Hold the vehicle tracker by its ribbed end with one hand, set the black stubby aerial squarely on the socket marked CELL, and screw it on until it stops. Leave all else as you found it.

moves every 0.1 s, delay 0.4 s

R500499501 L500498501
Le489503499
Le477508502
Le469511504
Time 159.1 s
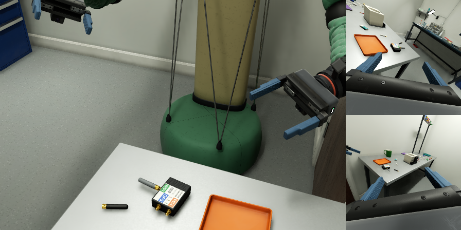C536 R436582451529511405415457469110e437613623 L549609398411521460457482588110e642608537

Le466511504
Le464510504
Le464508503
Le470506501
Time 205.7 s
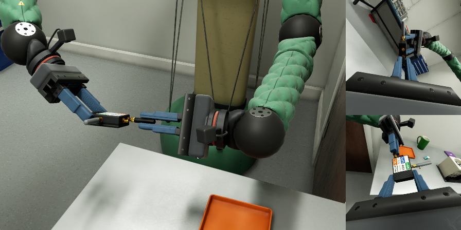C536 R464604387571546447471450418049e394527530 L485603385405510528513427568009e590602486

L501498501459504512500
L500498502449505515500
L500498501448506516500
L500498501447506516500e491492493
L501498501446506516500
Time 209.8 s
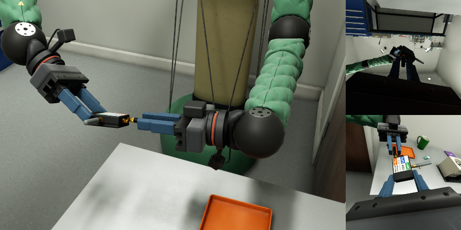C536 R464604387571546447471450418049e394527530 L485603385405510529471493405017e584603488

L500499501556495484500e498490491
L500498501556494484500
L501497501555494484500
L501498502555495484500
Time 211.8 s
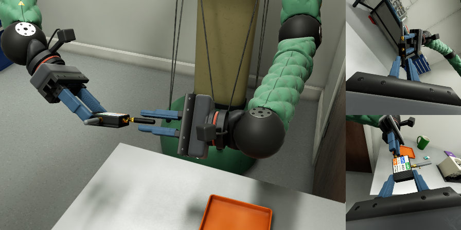C536 R464604387571546447471450418049e394527530 L485604385405509529514429569017e590602485

L501498501500500500500
hold
L501498502490501503500
L501498501469503509500
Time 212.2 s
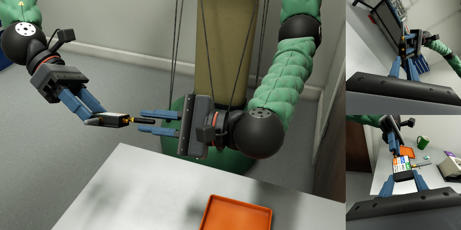C536 R464604387571546447471450418049e394527530 L485603385405509529514429569016e590602485

L501498501452505514500
L501498501446506516500
L500498501445506517500
L500498501445506517500e492492494
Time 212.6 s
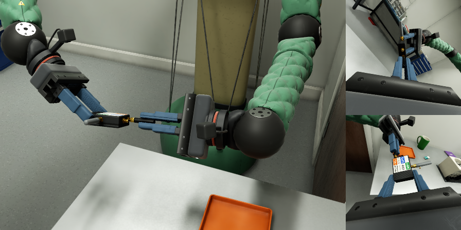C536 R464604387571546447471450418049e394527530 L485603385405510528517438577008e590602486

L501498501445506517500
L501498501444506517500
L501498501444506517500
L501498501445506517500
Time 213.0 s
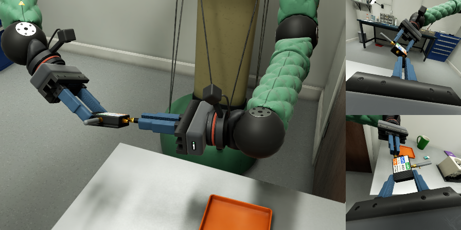C536 R464604387571546447471450418049e394527530 L485603385405510529530513595008e588602486

L501498501444506517500
L501498501444506517500
L501498501444506517500
L501498501445506516500
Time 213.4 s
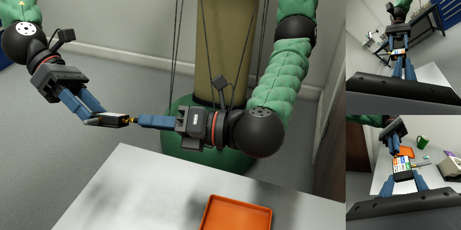C536 R464604387571546446470450418049e394527530 L485603385405510528524582552008e587603487

L501498501444506517500
L501498501444506517500e494491492
L501498501445506516500
R501498501500499500500 L501497501445506516500
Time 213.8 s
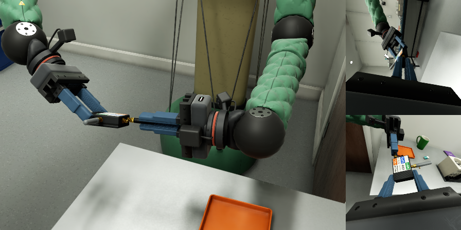C536 R464604387571546446470450418049e394527530 L485604385405510528502597475008e585603487

L501498501443506517500
L501498501445506516500
L501498501444506517500
L501498501444506517500
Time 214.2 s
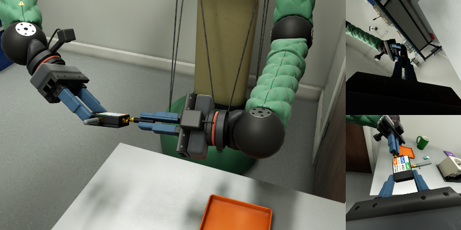C536 R464604387571545446470450418049e394527530 L485603385405510528479547414008e585603488

L501498502445506516500
L501498502445506516500
L501498502444506517500
L501498501451505515500e496491492
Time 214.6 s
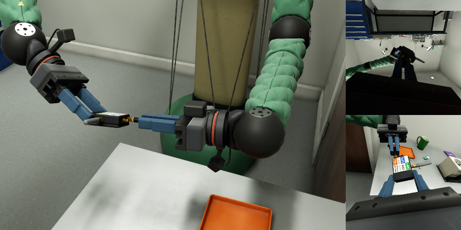C536 R464604387571546447471451418049e394527530 L485604385405510528470456415008e583603488

L501498501471503509500
L501498501489501503500
L501498501
hold
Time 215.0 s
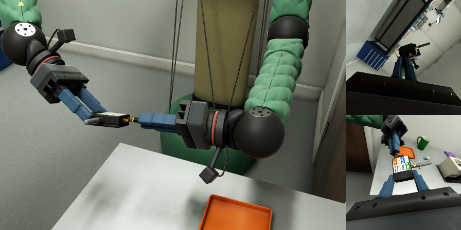C536 R464604387571546447471450418049e394527530 L485603385405509529482405472009e583604488

L501498501500500500516
hold
hold
hold
hold
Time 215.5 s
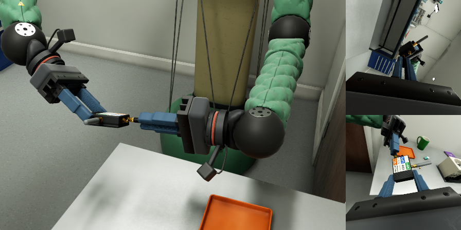C536 R464604387571546447471450418049e394527530 L485603385405510529485403482008e583603488

hold
L502498501
L505498500
L509497498
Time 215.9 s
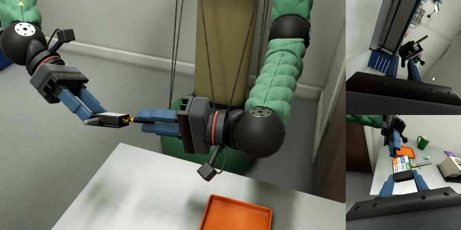C536 R464604387571546447471451418049e395527530 L485603385405510529485403481024e583603488

L515496495
L522493489500498500536
L526488480500494500500
R501498501500501500500 L527482470500490500500
R503499500500503499500 L525476460500486500500
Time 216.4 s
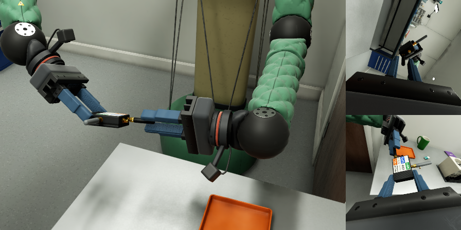C536 R464604387571546447471451418049e395527530 L487603384405510529485403481024e584603488

R505500499501507498500 L523473454500484500500
R510502496502512497500 L519474456500484500500
R515504493503518495500 L516478462500486500500
R521506491504524493500 L511483473500489500500
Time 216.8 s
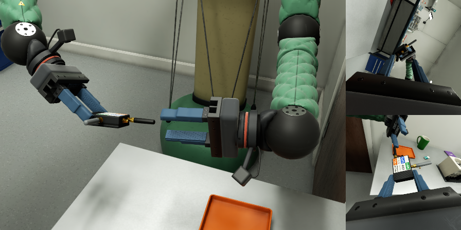C536 R464604387571546446470451418049e394527530 L497598374402510519486403480058e589602486

R522506490505527492500 L507490485500493500500
R523507490505529492500 L503495494
R523508490505529492500
R524509490505530491500e530513478 L500498501
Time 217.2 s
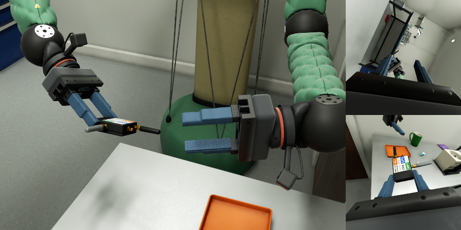C536 R469606385561544435451456425049e395528530 L505589356400510499491403477060e591597481

R523509491505530491500e534518476
R522509492505530492500e536520478
R522509493505530492500
R522509493505530492500
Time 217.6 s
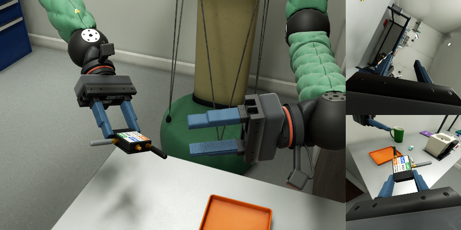C536 R479610379532544416417471452049e403528523 L506587353401510494492403477060e591596480

R523510494505530492500
R523510495506530491500
R522510495505529491500
R522511495505529492500
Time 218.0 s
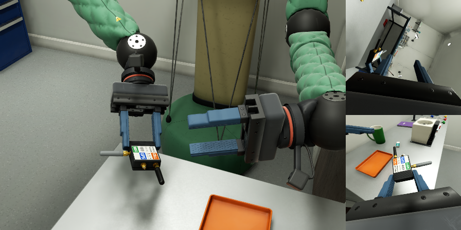C536 R487614376505548412403482484049e412533517 L506587353401510494492403477060e591596480

R520512497504526493500
R516516499504521494500
R512519500503515496500
R507521501501509498500
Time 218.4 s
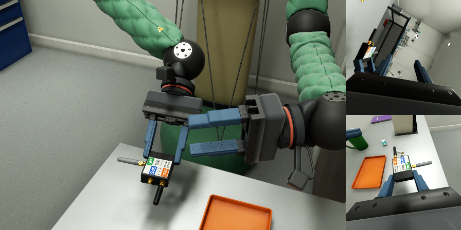C536 R496619373476556421403495525049e430541509 L506587353401510494492403477060e591596480

R502519501 L499498501
R500514502
R499507501500500500500
hold
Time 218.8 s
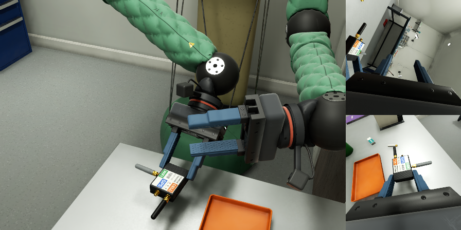C536 R502627371460562433413499550049e448549504 L506587353401510494492403477060e591596480

R500499502
L500498502
hold
R499498501
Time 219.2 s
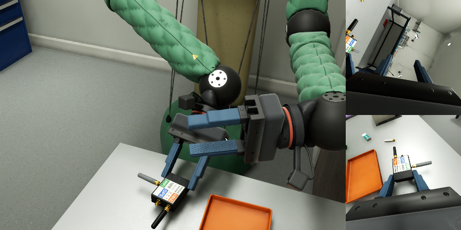C536 R502633371459563433414499551049e453554504 L506588353401510494492403477060e591595480

hold
R498498501e511502497
R497498502 L498497502
hold
hold
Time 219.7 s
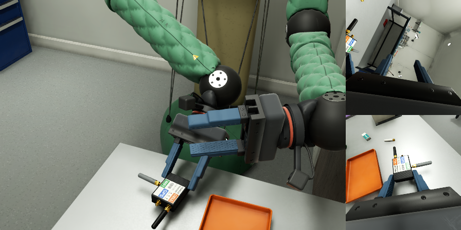C536 R502633371459563433414499551049e453554504 L506588353401510494492403477060e591596480

hold
R500499501
R500501501
R501504501499500500500
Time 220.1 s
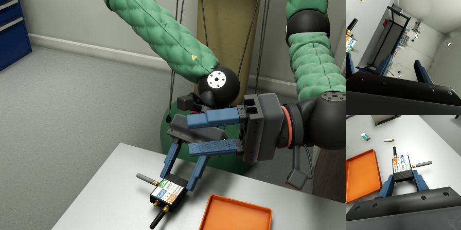C536 R502633372459563433414499551049e452553504 L506587353401510494492403477060e591596480

R501505501
R502504501
R501502501
R501500502
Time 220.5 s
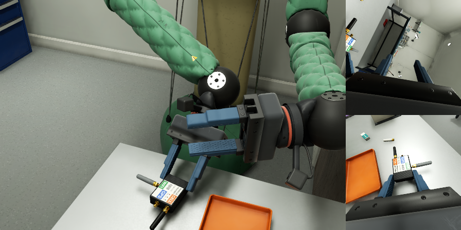C536 R502634371459562433414499552049e453554504 L506587353401510494492403477060e591596480

hold
hold
hold
R500499501500500500523
